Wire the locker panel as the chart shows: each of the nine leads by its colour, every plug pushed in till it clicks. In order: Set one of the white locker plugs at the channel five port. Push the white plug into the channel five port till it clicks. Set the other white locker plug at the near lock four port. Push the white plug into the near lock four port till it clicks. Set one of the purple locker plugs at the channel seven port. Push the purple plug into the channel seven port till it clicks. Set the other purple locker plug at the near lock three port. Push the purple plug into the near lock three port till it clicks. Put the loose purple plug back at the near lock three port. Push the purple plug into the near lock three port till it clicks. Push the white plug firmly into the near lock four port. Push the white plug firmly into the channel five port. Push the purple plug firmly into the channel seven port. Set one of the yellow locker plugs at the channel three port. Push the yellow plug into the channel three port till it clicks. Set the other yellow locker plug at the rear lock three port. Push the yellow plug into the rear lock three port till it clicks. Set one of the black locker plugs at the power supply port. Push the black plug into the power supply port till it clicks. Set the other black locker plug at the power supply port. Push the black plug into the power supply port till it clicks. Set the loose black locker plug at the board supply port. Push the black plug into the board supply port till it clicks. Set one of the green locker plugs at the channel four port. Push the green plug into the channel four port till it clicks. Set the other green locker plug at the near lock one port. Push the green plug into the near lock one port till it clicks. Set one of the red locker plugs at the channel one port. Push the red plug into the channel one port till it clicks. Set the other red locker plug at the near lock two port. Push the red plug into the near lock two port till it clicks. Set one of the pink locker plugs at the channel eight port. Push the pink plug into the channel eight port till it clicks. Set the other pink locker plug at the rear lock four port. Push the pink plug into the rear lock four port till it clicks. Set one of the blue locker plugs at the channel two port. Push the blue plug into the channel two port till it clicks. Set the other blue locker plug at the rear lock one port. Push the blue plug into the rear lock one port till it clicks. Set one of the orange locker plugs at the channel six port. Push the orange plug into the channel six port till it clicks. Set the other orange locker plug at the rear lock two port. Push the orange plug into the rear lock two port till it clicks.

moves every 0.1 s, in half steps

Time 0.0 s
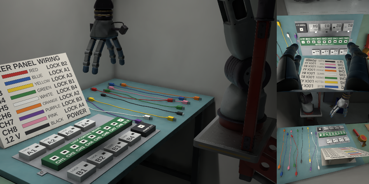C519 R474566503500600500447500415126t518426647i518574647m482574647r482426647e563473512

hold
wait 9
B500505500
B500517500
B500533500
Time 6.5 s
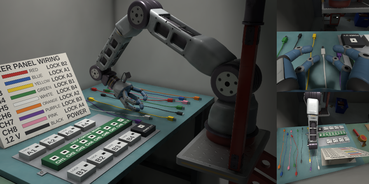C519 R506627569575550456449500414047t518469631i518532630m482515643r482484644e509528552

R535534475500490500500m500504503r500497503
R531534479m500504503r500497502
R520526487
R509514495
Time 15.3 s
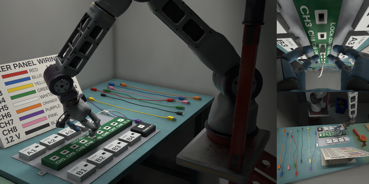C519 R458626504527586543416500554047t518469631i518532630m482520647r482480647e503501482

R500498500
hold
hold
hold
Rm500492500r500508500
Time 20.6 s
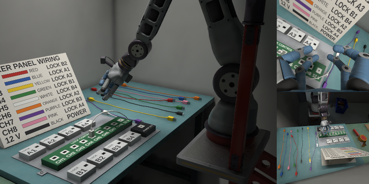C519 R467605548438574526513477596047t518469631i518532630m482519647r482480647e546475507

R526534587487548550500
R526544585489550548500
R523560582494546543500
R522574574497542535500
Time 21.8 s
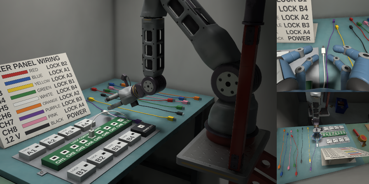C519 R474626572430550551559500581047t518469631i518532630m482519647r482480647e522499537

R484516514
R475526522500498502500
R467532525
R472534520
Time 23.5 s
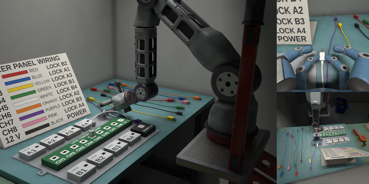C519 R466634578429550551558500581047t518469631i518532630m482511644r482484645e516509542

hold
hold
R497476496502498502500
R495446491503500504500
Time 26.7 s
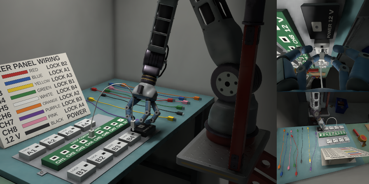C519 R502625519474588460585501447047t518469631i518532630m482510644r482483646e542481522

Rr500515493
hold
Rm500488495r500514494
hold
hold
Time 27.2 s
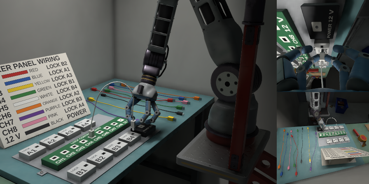C519 R502625519474588460585501447047t518469631i518532630m482511643r482484646e542481522

R498506498501504506500
R498510498500508512500
R500514500499508508500
R500518500
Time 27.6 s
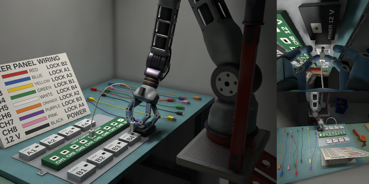C519 R501627519468587462582505443047t518469631i518532630m482511643r482484646e541482524

R500520498
R500520498
R500520498
R498518498
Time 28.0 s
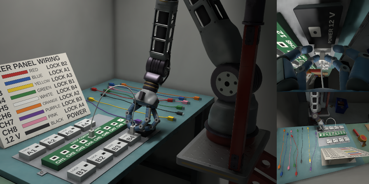C519 R501631518468586461582505443047t518469631i518532630m482511643r482484645e538484527

R498512498
hold
R500506500502500500500
hold
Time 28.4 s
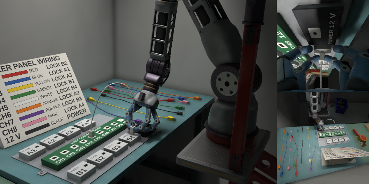C519 R501632518468586461582505443047t518469631i518532630m482510643r482484645e537485528

hold
hold
hold
Rm500493497r500510496
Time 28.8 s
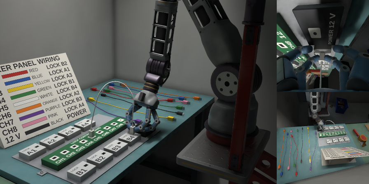C519 R501632518467586462582506443047t518469631i518532630m482510643r482484645e537485528

Rm500506499r500494500
Rr500492500
Rm500506499r500491500
Rm500508500r500496501
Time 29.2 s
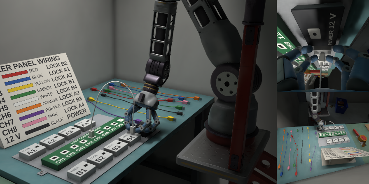C519 R501632518468587462582505443047t518469631i518532630m482516641r482476645e536486528

Rm500506502r500502501
Rm500504503r500504501
Rm500499502
Rm500498502
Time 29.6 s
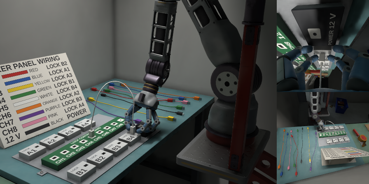C519 R501632518468587462582505443047t518469631i518532630m482520644r482479646e536486528

Rm500499502
Rm500500502
Rr500501501
hold
R498496498
R495474497
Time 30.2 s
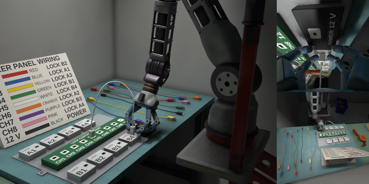C519 R501632518468587462582505443047t518469631i518532630m482520646r482480647e537485528

R494456497
R496466499
R498488500
hold
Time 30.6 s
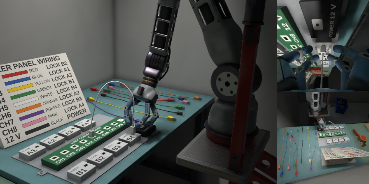C519 R500626518468587462582506443047t518469631i518532630m482520646r482480647e541481523

hold
Rm500493501r500508500
hold
Rm500493500r500509499
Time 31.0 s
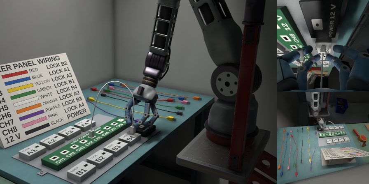C519 R500626518468587462582505443047t518469631i518532630m482515647r482486647e541481523

Rm500491498r500509498
Rm500492498
Rm500494499
Rm500495499
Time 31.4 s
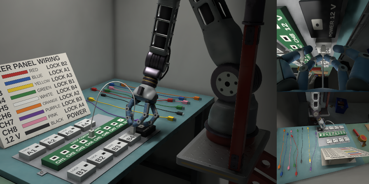C519 R500626518468587462582505443047t518469631i518532630m482509646r482492646e541481523

Rm500493499r500505499
Rm500491498r500507498
Rm500490497r500509497
Rm500489495r500511496
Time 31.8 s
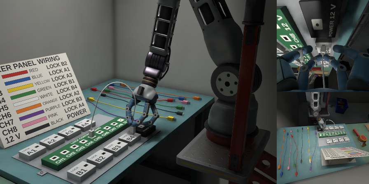C519 R500626518468587462582505443047t518469631i518532630m482507647r482491647e542481523

Rm500489494r500512495
R500502500m500490495r500513494
R500508498
R498516498
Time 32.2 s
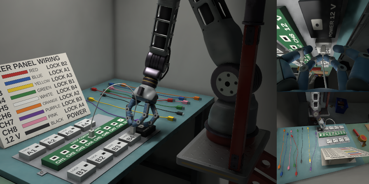C519 R500626518468587462582506443047t518469631i518532630m482507646r482493646e541481523

R498520498m500499499r500502499
R498522498m500498500r500503499
R498516498m500497500r500504499
Rm500496501r500506499
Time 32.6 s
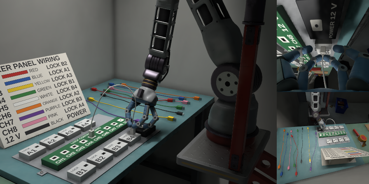C519 R500628517467586461582506443047t518469631i518532630m482507645r482492645e539483525

R500506502m500495501r500508499
R503500504m500493500
R500500502
hold
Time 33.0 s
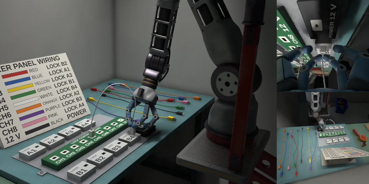C519 R500627517468586461582505443047t518469631i518532630m482507647r482492647e540482524

Rm500498498r500504497
Rm500500498
Rm500506499r500494499
Rm500506499r500494499
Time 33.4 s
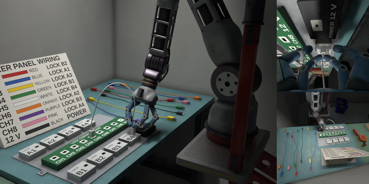C519 R500627517468587462582505443047t518469631i518532630m482509645r482490646e540482524

Rm500506499r500494499
Rm500508500r500491501
Rm500510502r500494502
Rm500506502
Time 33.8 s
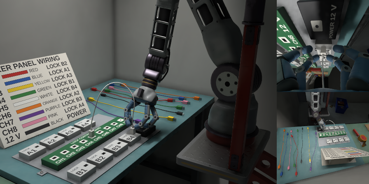C519 R500628518468587462582505443047t518469631i518532630m482519646r482481647e540482524

hold
hold
Rm500499500r500500499
hold
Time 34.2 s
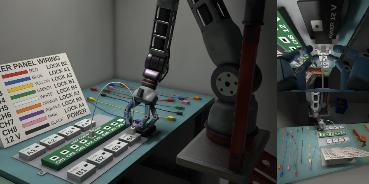C519 R500628518468587462582505443047t518469631i518532630m482520647r482481647e540482524

hold
hold
hold
R502478512505502505500
R498452529510506511500
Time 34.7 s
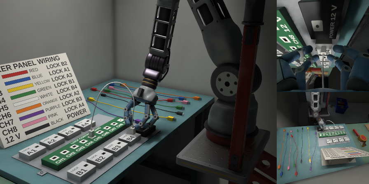C519 R500626519466587463582507443047t518469631i518532630m482519647r482481646e542481523

R485432551514508516500
R467428569519508520500
R455432583521508519500
R446442590523502517500
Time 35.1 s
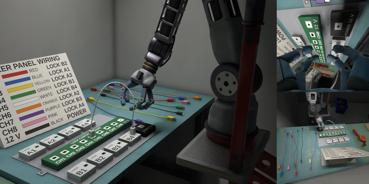C519 R493611533453585477576525440047t518469631i518532630m482519647r482481646e554474515

R441454595528490512500
R437462598535480507500
R435468598539476505500
R433472596541476502500
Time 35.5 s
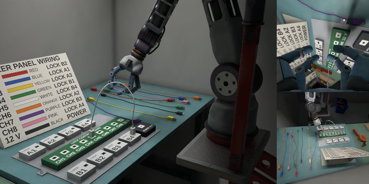C519 R480602554449586491580543459047t518469631i518532630m482519647r482481646e553475517

R431480598542476500500
R431484598542476498500
R431488598542478498500
R431490598544480498500
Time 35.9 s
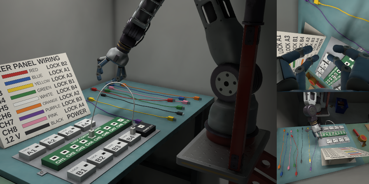C519 R465599576450586509586550488047t518469631i518532630m482519647r482481646e545479523

R431494600544484498500
R431498600542488500500
R435506602540494500500
R437510602541500502500
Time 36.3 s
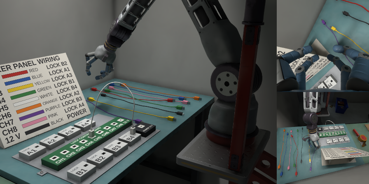C519 R450598599450581530586549512047t518469631i518532630m482519647r482481646e535487530

R442518603545502504500
R447528600553502501500
R460544586563492491500
R469560565570478480500
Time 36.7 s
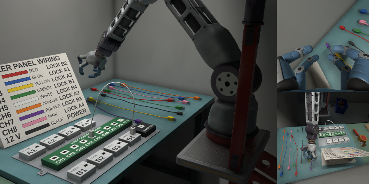C519 R440604621450565557586539532047t518469631i518532630m482519647r482481646e524499539

R470580543567462473500
R469592521558452470500
R476584501537462479500
R484566490516478488500
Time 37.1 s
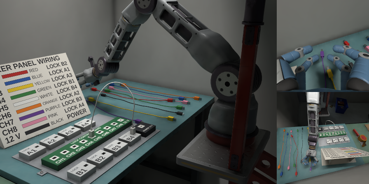C519 R433620627443551564576504565047t518469631i518532630m482519647r482481646e514515547

R493538491505490495500
R499516496502496498500
hold
hold
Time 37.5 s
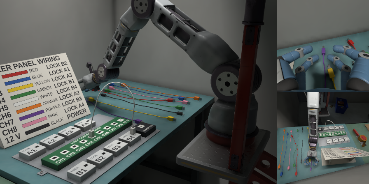C519 R432625626441550563573500569047t518469631i518532630m482519647r482481646e512518548

hold
R500500500
R497504505
R490512514
R481524523500500502500
R474534532
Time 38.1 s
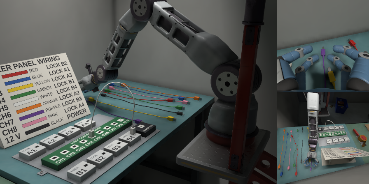C519 R431627628441550563573500569047t518469631i518532630m482519647r482481646e511522550

R474540530
R481534523
R489522512
R497510505
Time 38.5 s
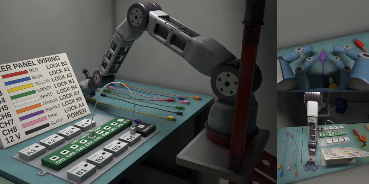C519 R426635633441550563573500569047t518469631i518532630m482519647r482481646e508531553

hold
hold
Rm500493501r500507501
Rm500486495r500514495
Rm500486495
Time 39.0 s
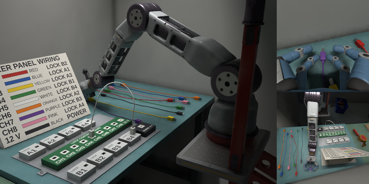C519 R425635633440550563573500569047t518469631i518532630m482515647r482485646e508531553

Rm500486494r500514494
Rm500487494r500513494
hold
hold
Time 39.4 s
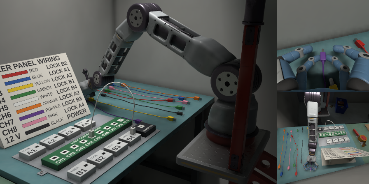C519 R425635633440550563573500569047t518469631i518532630m482514645r482487645e508531553

hold
hold
hold
hold
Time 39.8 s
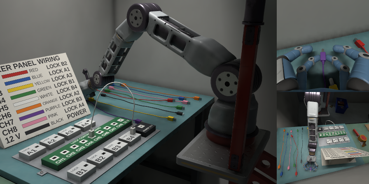C519 R425635633440550563573500569047t518469631i518532630m482514645r482487645e508531553

R503474504502502502500
R509444509506500501500
R519412520517490494500
R530396530530480484500
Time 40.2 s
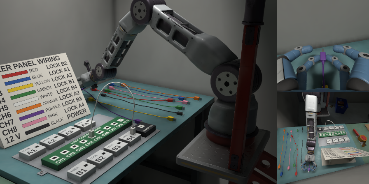C519 R428621636439546565570492571047t518469631i518532630m482514645r482487645e511524552

R539390535541474476500
R545398536546470469500
R549408534550468465500
R550418527550468465500
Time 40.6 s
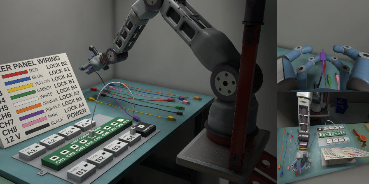C519 R437602643435538565550457575047t518469631i518532630m482514645r482487645e523511552

R551428515548468465500
R555434504547468463500
R557444486545468461500
R554454468543466460500
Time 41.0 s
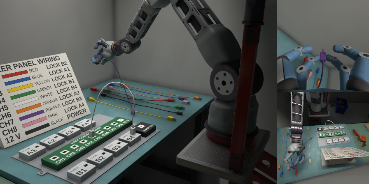C519 R450586643429535561510420559047t518469631i518532630m482514645r482487645e534500550

R549468449539462458500
R542484436537460459500
R534498429537460461500
R530506427535458463500
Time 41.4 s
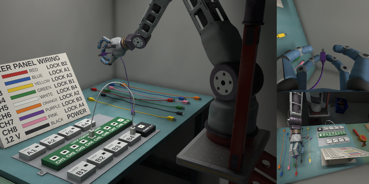C519 R458583628424541550471409530047t518469631i518532630m482514645r482487645e543491543

R526510426535456463500
R524512428535454465500
R522516428536452467500
R523518430536450469500
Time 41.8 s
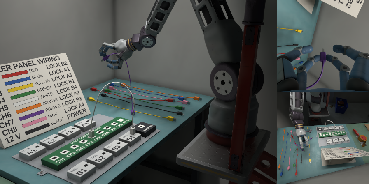C519 R463586614421549537446416496047t518469631i518532630m482514645r482487645e548485537

R519518433534450471500
R519520433534450471500
R517520433535448473500
R515518435535446475500
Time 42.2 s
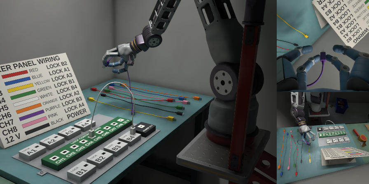C519 R468590597421559519441438448047t518469631i518532630m482514645r482487645e551482533

R515518437535446477500
R516518439533444479500
R514522440532444481500
R512520440532442483500
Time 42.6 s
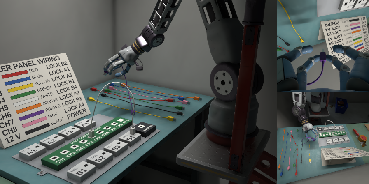C519 R471595583426567503463464414047t518469631i518532630m482514645r482487645e552480531

R510518438532442483500
R510520438530442486500
R508520438529440488500
R506522439529438488500
